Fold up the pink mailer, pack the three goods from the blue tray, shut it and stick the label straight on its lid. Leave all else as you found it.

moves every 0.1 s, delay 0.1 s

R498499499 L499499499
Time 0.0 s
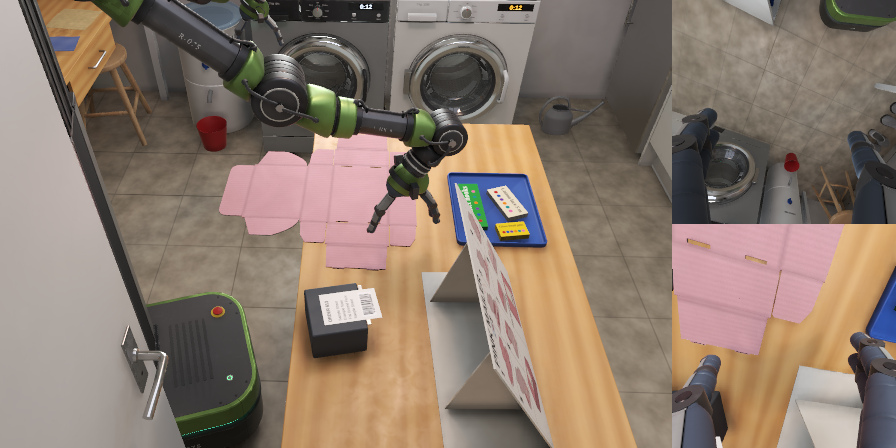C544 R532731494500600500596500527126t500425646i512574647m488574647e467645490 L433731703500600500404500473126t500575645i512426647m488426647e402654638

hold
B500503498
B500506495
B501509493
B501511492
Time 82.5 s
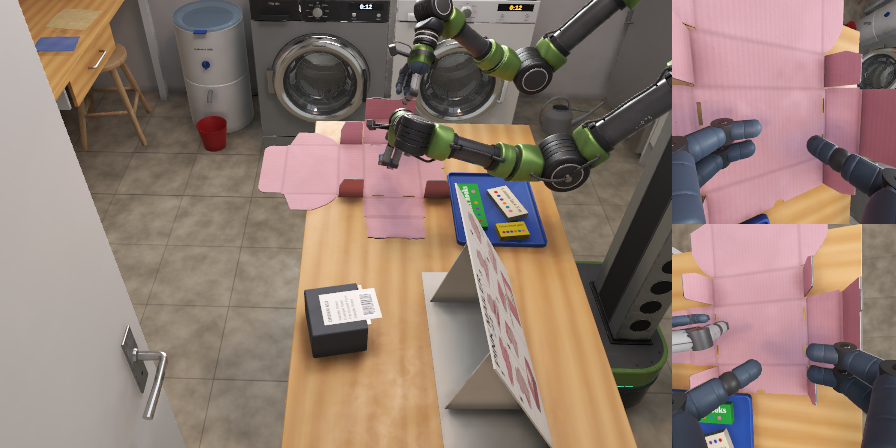C544 R539715587468593484498516599039t500471629i512528630m488528631e630712620 L524731559477588541513461591041t500529629i512472630m488469632e617706518

R486536459488496496500 L464502465486495499500
R484544467489497496500 L463512469487494498500m500501500
R486551474491498497500 L462519471488494498500
R490555483494498498500 L470518478490495498500
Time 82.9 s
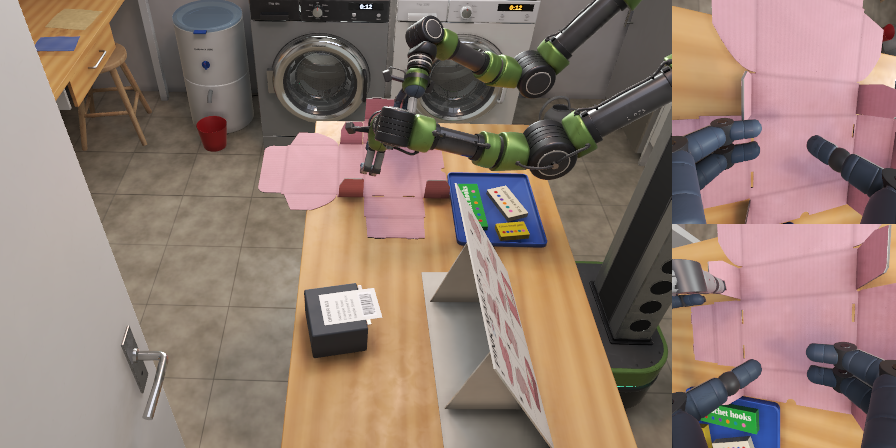C544 R534728573473592471495529596039t500471629i512528630m488528631e629711618 L510732547477594525506475597040t500529629i512472630m488472630e607693516

R495559492 L483511487
R499549498 L494504495
R502530500
hold
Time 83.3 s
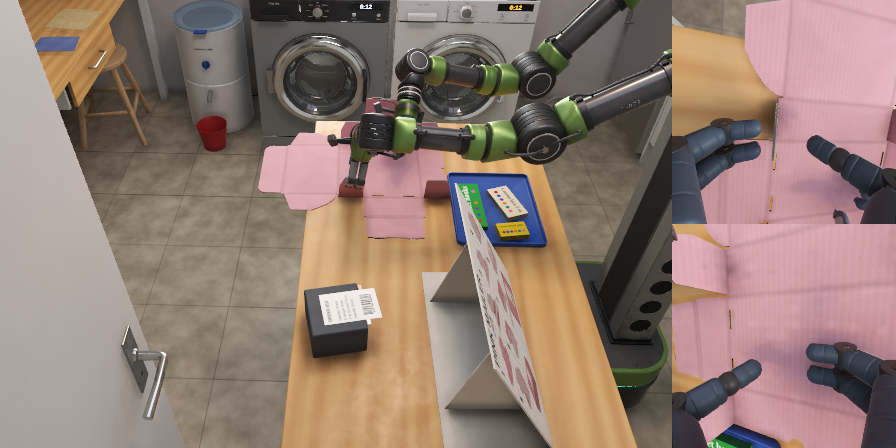C544 R532747569475591467494532594039t500471629i512528630m488528631e630712618 L504736542478596518503482598040t500529629i512472630m488472630e603687516

R501503501
hold
hold
hold
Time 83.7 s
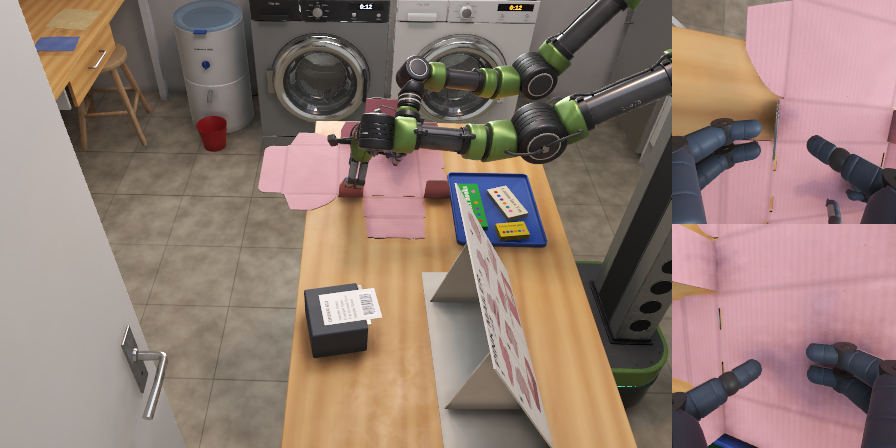C544 R532748569475591467494532594039t500471629i512528630m488528631e630713618 L504736542478596518503482598040t500529629i512472630m488472630e603687516

hold
R502498501
R503498502
R503498502
L502499500
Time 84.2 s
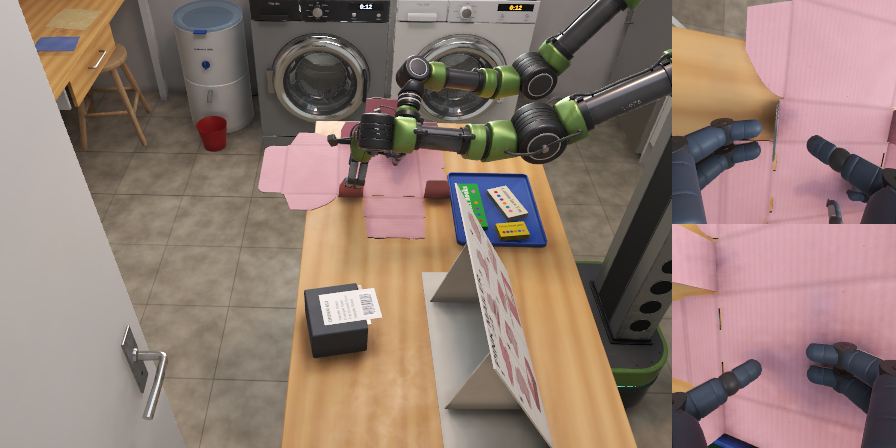C544 R532748570475591467494532594039t500471629i512528630m488528631e631713618 L504736542478596518503482598040t500529629i512472630m488472630e603687516

hold
hold
R502506500 L502510501499500500500t500495500i500505500m500505500
R502513500 L502521502497500500500
R502517500 L502530502496500500500t500499500i500500501m500501500
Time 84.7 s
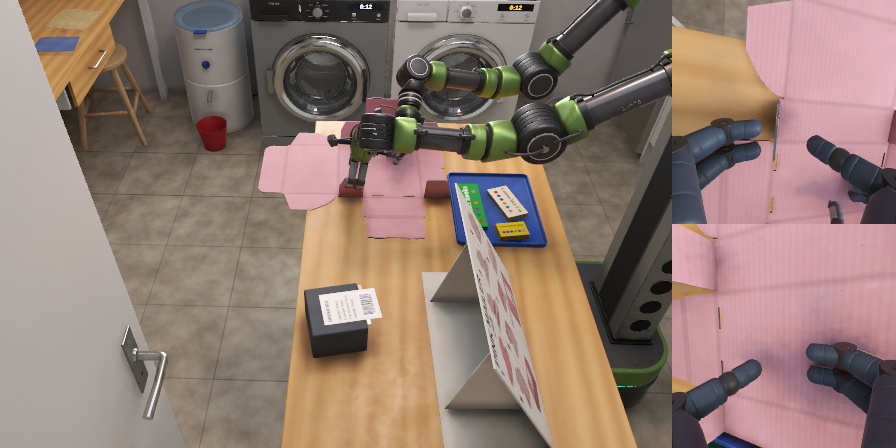C544 R533749570475591467494532594039t500471629i512528630m488528631e631713618 L504738542478596517503483598036t500527629i512474630m488474631e603687516

R501515500 L502529502496500500500t500496498i500503499m500503499
R501513500 L502520501497500501500t500499500i500500501m500501500
R501514500 L502510501t500496499i500503499m500503499
R502514499m500503503 Lt500494498i500505499m500505499
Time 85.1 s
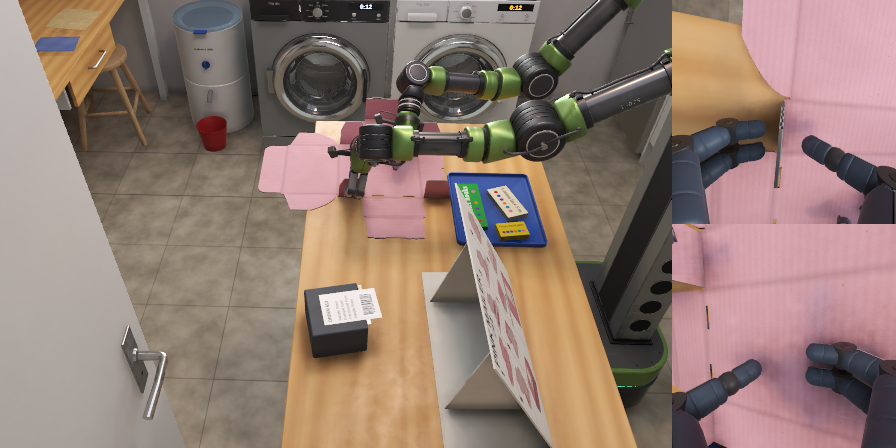C544 R533753570474591468494532595038t500471629i512528630m488525628e631713618 L504747542478597513503487599030t500524629i512476630m488477630e602687517

Lt500501501i500501500m500500501
R502512499498500499500m500505505 Lm500499501
Li500498501
Rm500506506
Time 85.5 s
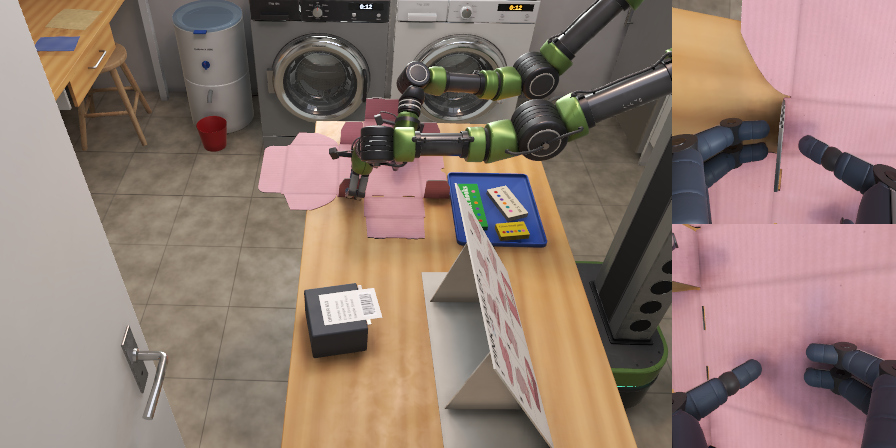C544 R533753570475592469494530595038t500471629i512528630m488524627e631713618 L504747542477596513503487599028t500523629i512478630m488478631e602686517

R502512498m500507506
Rm500508507
Rm500509507
Rm500509508
Rm500510508 L499500499
Rm500511508 L498500499
Rm500512509
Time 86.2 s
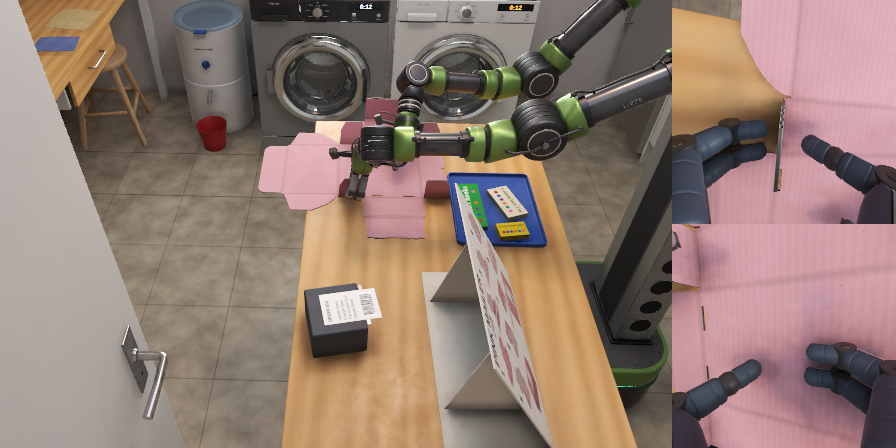C544 R533753570475592469494530595038t500471629i512528630m488525628e631712618 L504747542477596513503487599030t500524630i512477631m488477631e602686517

hold
Rm500513509
Rm500514509
hold
Rm500515509 Lt500495500i500505500m500505500
Rm500516509
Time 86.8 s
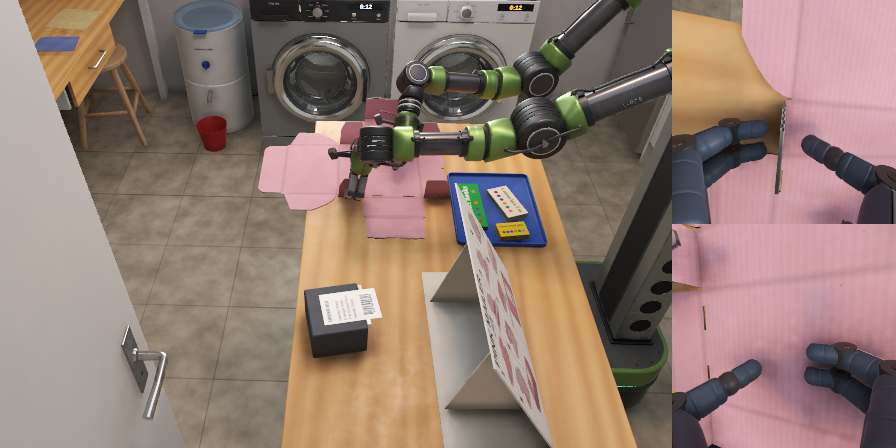C544 R533753570475592469494531595038t500471629i512528630m488525629e630712618 L504747542477596513503487599029t500524630i512478631m488478631e602685517

Rm500516510 Lt500495500i500505500m500505500
Rm500517509 Lt500495500i500505500m500505500
Lt500495500i500505500m500505500
Rm500517509 Lt500495500i500505500m500505500
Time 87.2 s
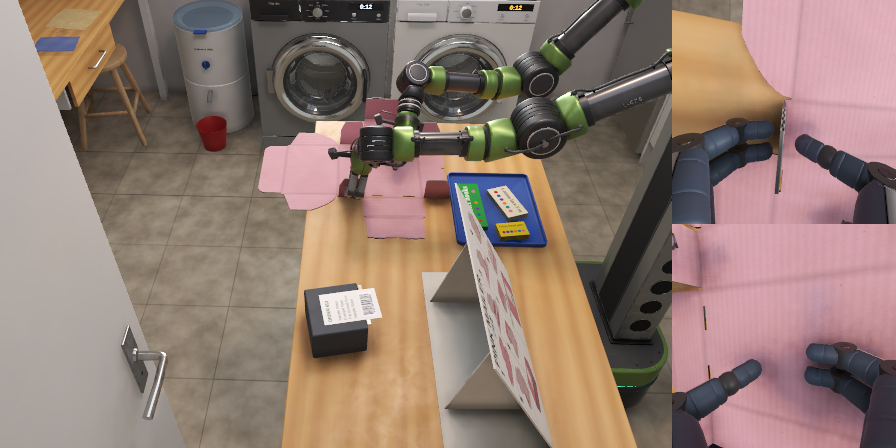C544 R533752570475592469494531595038t500471629i512528630m488525629e630712618 L504747542477596513503487599015t500517630i512484631m488484631e602685517

Lt500495500i500505500m500505500
Rm500518509 Lt500495500i500505500m500505500
Lt500495500i500505500m500505500
Rm500519509 Lt500495500i500505500m500505500
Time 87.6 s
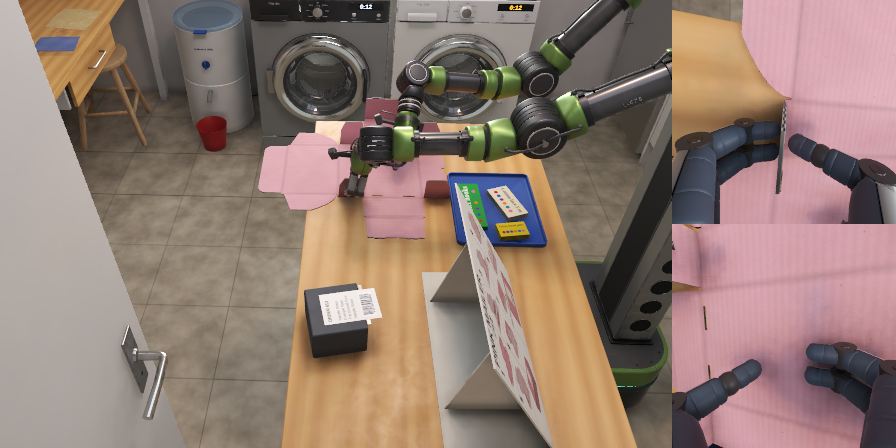C544 R533752570475592469494531595038t500471629i512528630m488525629e630712618 L504747542477596513503487599004t500511630i512490631m488490631e602685517

Lt500495500i500505500m500505500
Lt500498499i500502499m500502499
Rm500519509 L500501500t500493494i500505496m500505496
Lt500488490i500509493m500509493
Rm500520509 Lt500486489i500511493m500511493
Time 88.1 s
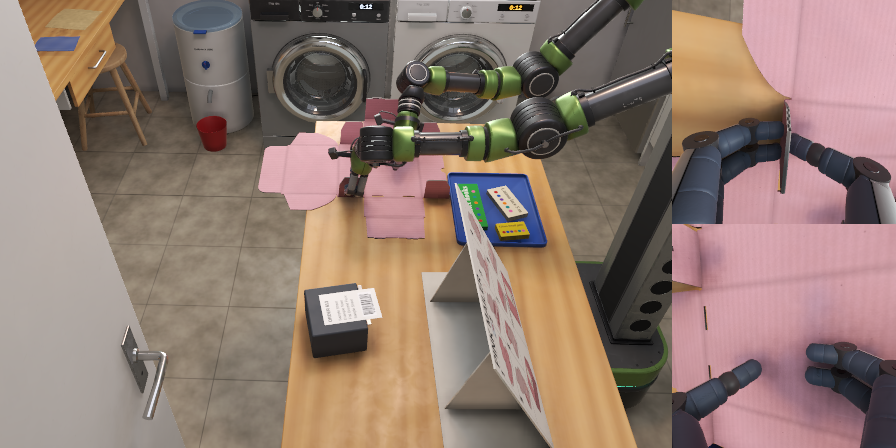C544 R533752570475592469494531595038t500471629i512528630m488526629e630712618 L504747542477596513503487599000t500508629i512493630m488492630e602685517

R502514499
Lt500487491
hold
hold
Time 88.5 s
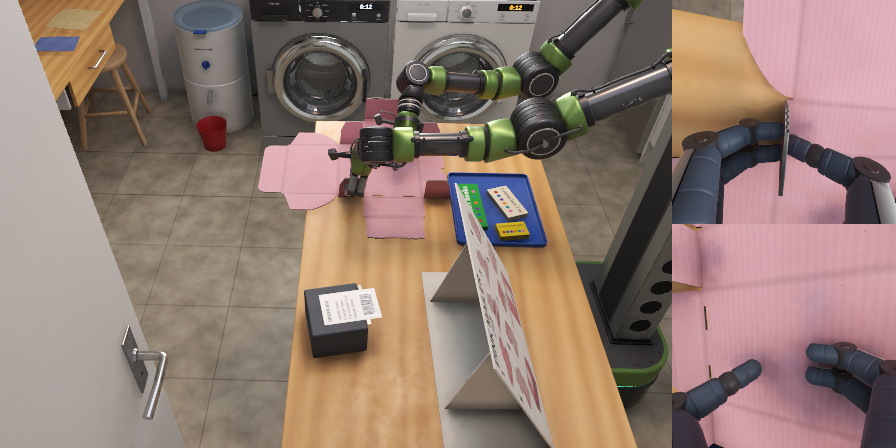C544 R533752570475592469494531595039t500471629i512528630m488527629e630713618 L504748542477596513503487599000t500507628i512493630m488493630e602685517

hold
Rm500520508
hold
Rm500521508
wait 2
L503498501501500507500t500489492i500510494
L507496500501500515500t500490494i500509495m500509495
L511495500501500520500t500491494
